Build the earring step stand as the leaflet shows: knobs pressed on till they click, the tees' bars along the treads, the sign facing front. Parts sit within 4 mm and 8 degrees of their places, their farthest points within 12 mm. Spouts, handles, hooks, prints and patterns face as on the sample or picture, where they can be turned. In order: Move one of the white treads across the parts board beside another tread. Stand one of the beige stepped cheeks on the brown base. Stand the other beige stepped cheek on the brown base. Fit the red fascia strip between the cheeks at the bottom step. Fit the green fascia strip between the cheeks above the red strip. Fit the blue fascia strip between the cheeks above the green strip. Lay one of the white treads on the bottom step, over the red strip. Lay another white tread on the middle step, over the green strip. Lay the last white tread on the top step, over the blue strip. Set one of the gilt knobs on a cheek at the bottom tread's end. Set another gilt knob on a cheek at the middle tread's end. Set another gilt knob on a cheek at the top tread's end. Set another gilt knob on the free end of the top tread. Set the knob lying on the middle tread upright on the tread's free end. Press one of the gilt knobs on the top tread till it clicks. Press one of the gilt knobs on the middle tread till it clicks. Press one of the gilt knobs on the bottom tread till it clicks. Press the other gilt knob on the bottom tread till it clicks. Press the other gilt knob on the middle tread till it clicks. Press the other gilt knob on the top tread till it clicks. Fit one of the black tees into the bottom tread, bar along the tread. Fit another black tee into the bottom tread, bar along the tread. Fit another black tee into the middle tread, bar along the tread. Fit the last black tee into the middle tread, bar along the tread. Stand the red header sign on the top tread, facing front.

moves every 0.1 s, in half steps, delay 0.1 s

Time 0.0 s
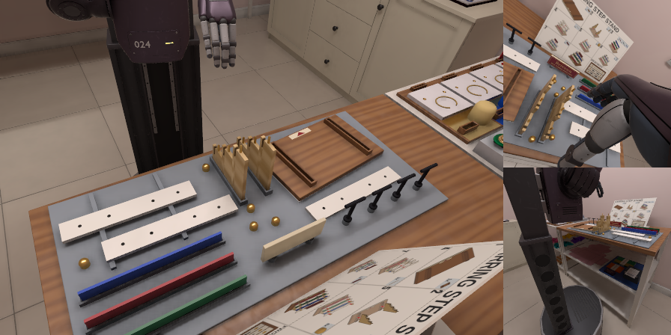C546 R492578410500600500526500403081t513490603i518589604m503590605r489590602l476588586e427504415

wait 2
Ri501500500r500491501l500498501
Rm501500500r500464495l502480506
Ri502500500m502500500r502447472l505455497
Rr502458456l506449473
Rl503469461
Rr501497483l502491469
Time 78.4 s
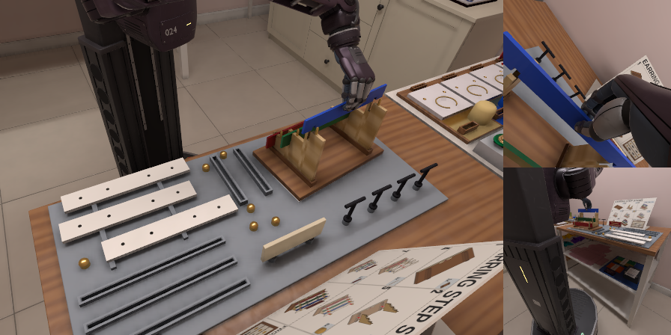C546 R561601406492598484561492421002t512532605i518547605m505546608r489548602l477558592e486542412

R499518502498500500500e507518494
R500526502497500503500e508530490
R500528502497500505500e510536491
R499526504
R499518504
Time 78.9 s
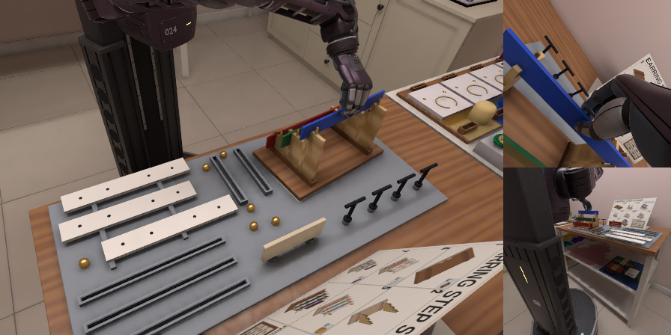C546 R561607405490598482561492421002t512532605i518547605m505546608r489548602l477558592e488547410

R496508501
hold
R498500500
R499502502
R498508500501500498500
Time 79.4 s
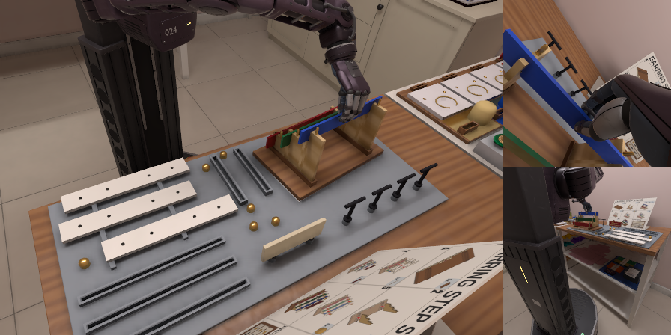C546 R560609405489598482561492421002t512532605i518547605m505547608r489548602l477558592e488549410

R498514500503500495500
R496510501503500495500
R499502502
hold
hold
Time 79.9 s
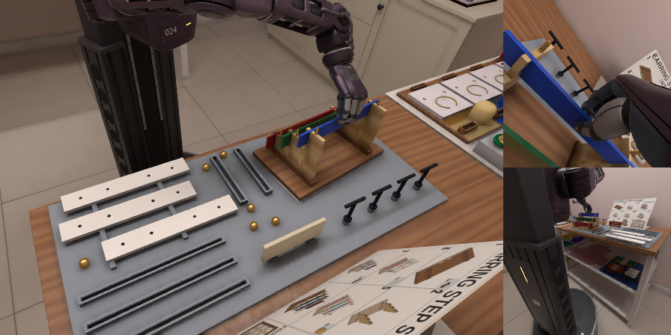C546 R560611405492598484561492421002t512532605i518547605m505547608r489548602l477558592e488550408

R499500502
hold
R499498502t500500499i500500501m499500499
R499496502t500499500i500499500m500499500
R499488502t500498500i500502500m501502500r500502500l500502500
R499478502t500496500i500504499m501504500r500505500l500505500
R499464502t500491500i500510500m501512499r500509500l500509500e496476507
R499454502t500493500i500507500m499509498r500506500l500504500e495464514
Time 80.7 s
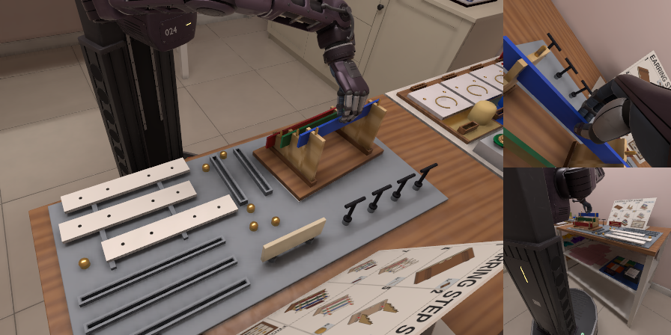C546 R560608405492598484561492421009t512529604i518550605m506550608r489551602l476562592e487549408

R500454502m498505498l500498499e493464514
R500462502t501499500m498500499l500493500
R499476502l500494500
hold
hold
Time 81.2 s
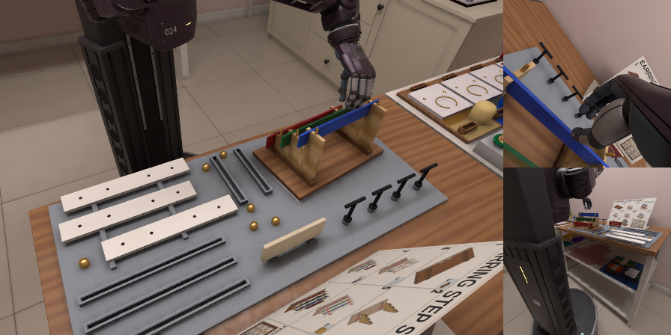C546 R560599405492598484561492421020t513523604i518556605m504556606r489556602l476559592e486542411

hold
hold
hold
R500500502
hold
R499500502
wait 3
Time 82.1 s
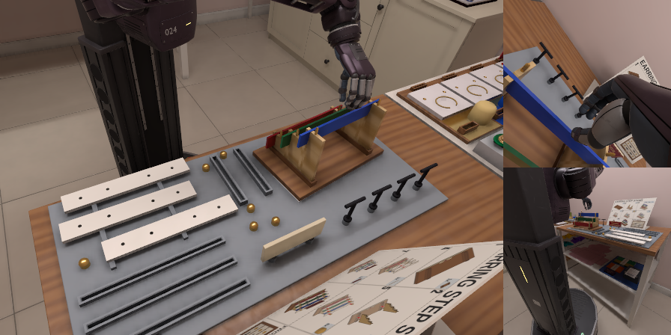C546 R560600405492598484561492421020t513523604i518556605m504556606r489556602l476558592e486542411

Rt500496501i499505502m500496498
Rt500486502i498516502m500486488r501490494l502495498
Rt500475501i496526500m501482474r502481480l505481489
Rt500472498i496526497m501485466r502479464l506474473
Rt500480496m501495472r502490465l504482466
Rt500490497r501498476l501495472
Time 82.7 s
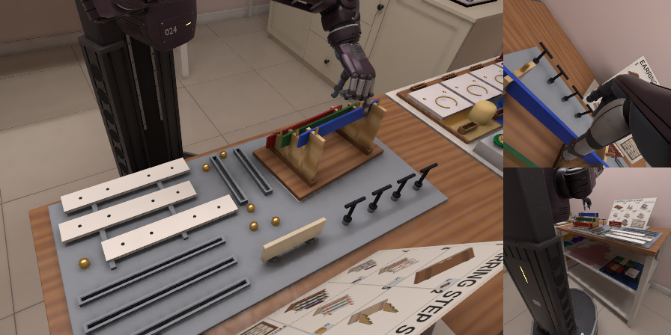C546 R560600405492598484561492421052t513496605i514585605m505536573r492534573l482534572e486542411

Rm500500494r500500490
Rm500500497r500500496
Rl500500498
hold
hold
hold
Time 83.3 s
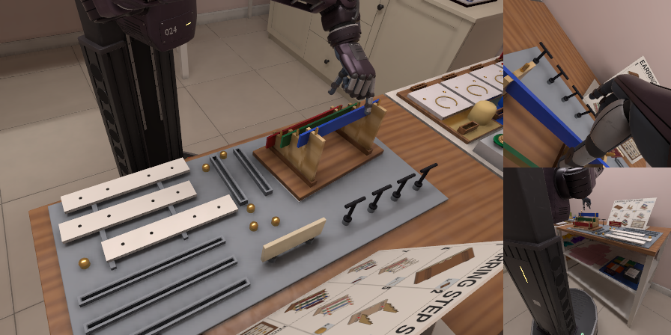C546 R560600405492598484561492421060t513490603i513588604m505537562r492534556l482533551e486542411

hold
B499501493
B497504479
B495508463
B493512449
B491514438
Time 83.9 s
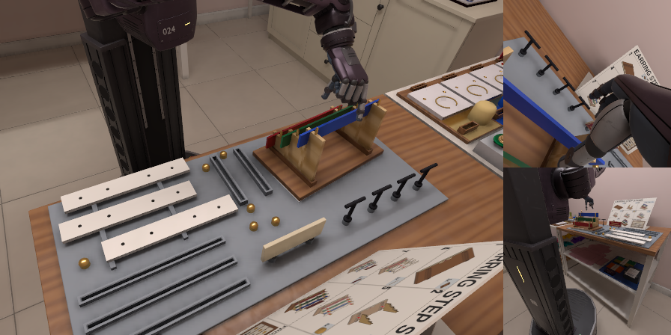C546 R553600399491598485555492417060t513490603i513588604m505537562r492534556l482533551e481542410

B490515433
B491515432
B492515436
B493512446
B494509458
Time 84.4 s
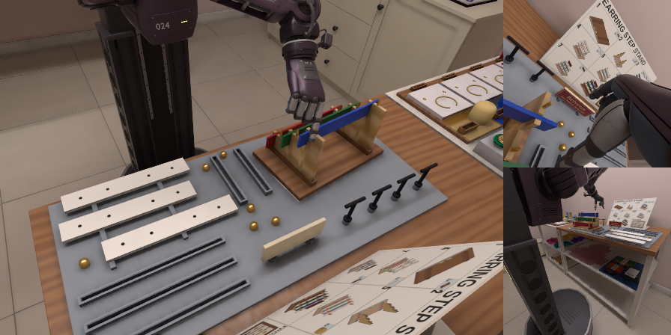C546 R529599382487598487533492406060t513490603i513588604m505537562r492534556l482533551e462542410

B496506473
B498503489
hold
hold
hold
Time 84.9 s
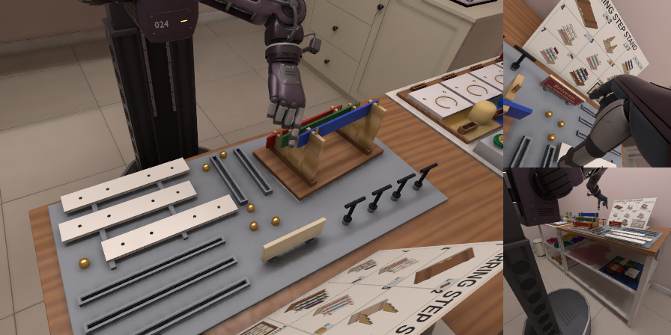C546 R522600379486598488527492404060t513490603i513588604m505537562r492534556l482533551e455542412

hold
hold
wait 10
R481504499501498498500t500510502i499492502
R457510492502496493500t501527503i500475504m500500498r500500498l500500498
R430518485505496488500t500512502i500490502m501500500r500500499l500500499
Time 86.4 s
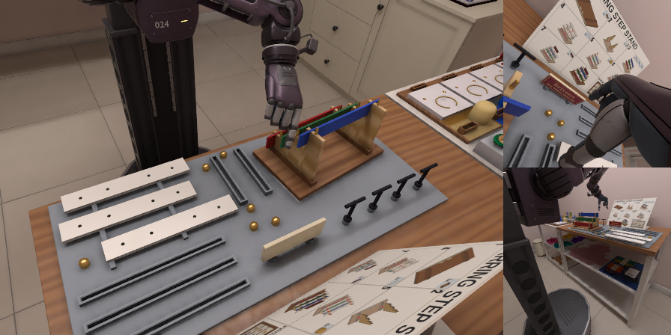C546 R520600378488599489528493404052t513495604i513583606m505537562r492534556l482533550e454541411

R411524481509494485500t501525499i501476499m500500498r500500498l500500498
R398530478510492483500t500499499i500503499m500500501r500500501l501500500e380496456
R394532479512492483500t500487499i500512498l500500501
R394534479512492481500l500500501
R396534479511490479500
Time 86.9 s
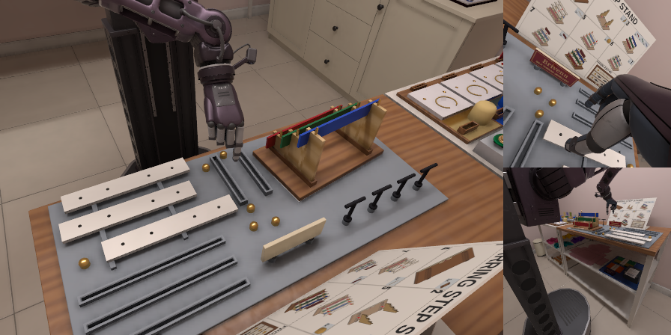C546 R495608373503600497533496406039t513504606i513575606m505537562r492534555l482533550e426541399

R396538481513490478500e354556487
R396540481515490478500e354566502
R396542479514488476500
R398544478514488476500e370572531
R402548479512492481500
